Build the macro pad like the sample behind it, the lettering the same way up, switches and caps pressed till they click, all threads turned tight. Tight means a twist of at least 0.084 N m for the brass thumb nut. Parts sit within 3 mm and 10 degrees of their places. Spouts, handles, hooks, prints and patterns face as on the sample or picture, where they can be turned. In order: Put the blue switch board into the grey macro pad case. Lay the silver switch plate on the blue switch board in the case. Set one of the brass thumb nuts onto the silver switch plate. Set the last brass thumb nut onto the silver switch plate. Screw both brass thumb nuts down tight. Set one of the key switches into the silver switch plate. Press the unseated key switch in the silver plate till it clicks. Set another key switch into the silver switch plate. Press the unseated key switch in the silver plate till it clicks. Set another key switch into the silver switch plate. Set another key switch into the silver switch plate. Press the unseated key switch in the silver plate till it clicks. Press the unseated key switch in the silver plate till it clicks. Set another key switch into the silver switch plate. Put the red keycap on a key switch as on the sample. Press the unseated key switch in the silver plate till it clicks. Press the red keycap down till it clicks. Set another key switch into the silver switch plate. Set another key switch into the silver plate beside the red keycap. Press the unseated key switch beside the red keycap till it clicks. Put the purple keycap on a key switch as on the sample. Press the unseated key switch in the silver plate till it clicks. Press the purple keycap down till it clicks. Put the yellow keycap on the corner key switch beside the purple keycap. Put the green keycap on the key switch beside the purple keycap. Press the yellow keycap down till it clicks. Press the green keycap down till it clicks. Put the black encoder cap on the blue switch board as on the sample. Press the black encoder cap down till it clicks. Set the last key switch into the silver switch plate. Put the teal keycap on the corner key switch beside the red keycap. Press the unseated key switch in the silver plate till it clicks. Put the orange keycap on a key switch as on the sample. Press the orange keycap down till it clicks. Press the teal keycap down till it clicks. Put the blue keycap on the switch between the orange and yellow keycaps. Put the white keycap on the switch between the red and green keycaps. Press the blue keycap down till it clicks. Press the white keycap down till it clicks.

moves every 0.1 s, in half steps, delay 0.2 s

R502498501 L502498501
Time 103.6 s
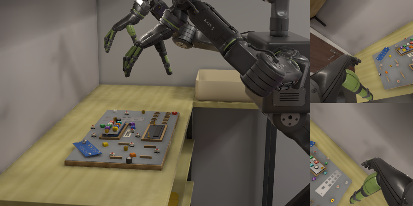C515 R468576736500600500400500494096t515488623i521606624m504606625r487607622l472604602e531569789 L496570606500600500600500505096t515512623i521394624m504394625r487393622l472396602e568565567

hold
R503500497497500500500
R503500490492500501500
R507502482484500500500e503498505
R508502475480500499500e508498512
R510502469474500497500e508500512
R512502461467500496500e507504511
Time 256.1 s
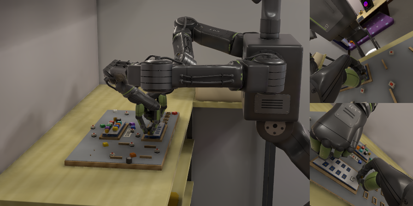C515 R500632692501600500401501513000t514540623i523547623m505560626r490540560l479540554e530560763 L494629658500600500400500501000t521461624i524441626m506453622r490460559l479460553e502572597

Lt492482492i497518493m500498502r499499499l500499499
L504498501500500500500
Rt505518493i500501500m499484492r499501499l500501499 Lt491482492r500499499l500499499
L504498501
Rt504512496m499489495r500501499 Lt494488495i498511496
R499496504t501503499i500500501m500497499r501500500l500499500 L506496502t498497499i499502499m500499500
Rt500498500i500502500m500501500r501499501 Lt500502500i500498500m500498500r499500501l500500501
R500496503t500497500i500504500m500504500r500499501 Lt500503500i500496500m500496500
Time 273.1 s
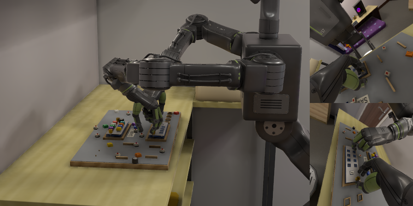C515 R501632693502600502442503418021t515530624i524567626m507565625r490540566l479539559e544558778 L492628659500600499400500509025t515471624i526433626m505430626r490460566l478461559e502571601

R503498500500480500500i500494500 Li491487501m506495502
Ri500494500 Li491489501m506497502
Ri500494500 Li491490500m506498502
R504498498500502500500i500493499 Li491491500m506499502
R504498498500512500500t500503500i499497499m499498500 Li491491500m506500501
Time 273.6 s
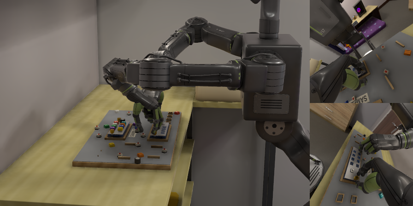C515 R501632693502600501466502406017t515529624i524558626m507565625r490540566l479539560e543561778 L492629659500600499400500509027t515471624i526431627m505429627r490460566l478461559e502571601

R503500500500526500500t501512497i498495497m499494498r500501498l500500498e501478496 Li490492500m506500501
R503500500500542500500t502521493i497491495m499490496r500500497l500500497 Lm506501501
R504500498503554500500t503525490i497487494m500489495 Li490493500m506502501
R505498497501560498500t503519493i498490496m500494498r500500497l501501497 Li490494499m506503500
R504498495500562500500t505517493i498490496m500497499r500500497 Lm506504500
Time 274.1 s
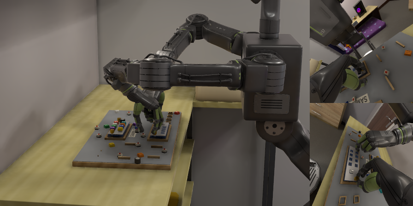C515 R501632693502600501449502414006t514536623i523553625m506559623r490540564l479539558e544557777 L493629659500600499400500509025t515471624i525432626m505430627r490460566l478461559e502571601

R505498497500570500500t503508496r500500497l501501498 Li490495499m506505500
R504498498502578501500t503509496i498490496m500493498r500500497l500500498 Lm506505500
R503498497502584501500l500500498 Li489496500m506506500
R501498496500588500500t501490506i502507502m500501503r499500506l500499505e445504438
R501498496500578500500t502491506m500499503 Li490496500m506507499
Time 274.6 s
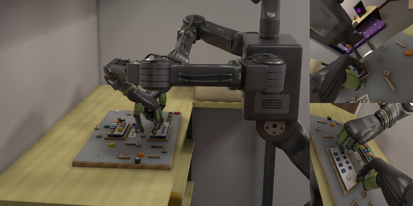C515 R500632693502600501408502461000t514549618i522548623m506556622r491540560l479540554e539559773 L493629659500600499400500509024t515471624i525433626m505431626r490460566l478461559e502571601

R503498497503560500500t502493505i502506502l500499505 Li490497500m506507499
R504500498503532500500t502496504m500495500 Lm506508499
R507502498501510498500t502497501i500499499m500497498
Rt502509496i498492497m499491495r500501498l500500498 Li490498499m506509498
Rt503518491i497487495m499487493r500500497l501500497
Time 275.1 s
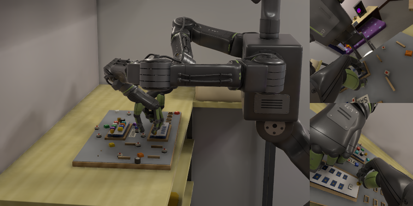C515 R499631692501600500402501521000t514547623i524555626m506555626r490540566l479539559e528560760 L493629659501600499400501509023t515471624i525434626m505432626r490460566l478461559e502571601

R503498500500500500500t503521490i497486495m499486493 L503498500500500500500m506509498
Rt503520490r500500497l501501497 Lm506509498
Rt503519490r500500497 Li490499499
Rt502518490m499489494l500500498 Lm506510497
Rt503518489i497489495r500501497l500500498
